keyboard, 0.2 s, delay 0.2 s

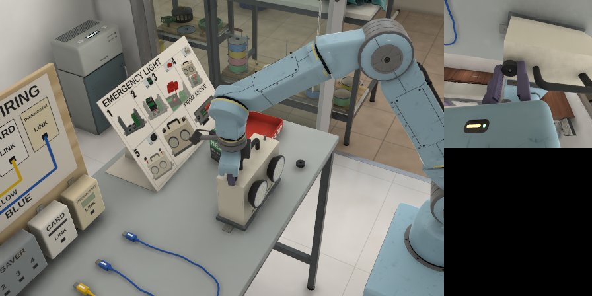R -7 765 829, 0 100 0, 14 1 99, 24. Camera 928, -3 64 77, 100 4 0

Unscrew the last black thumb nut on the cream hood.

> a3 s1 q18 x10
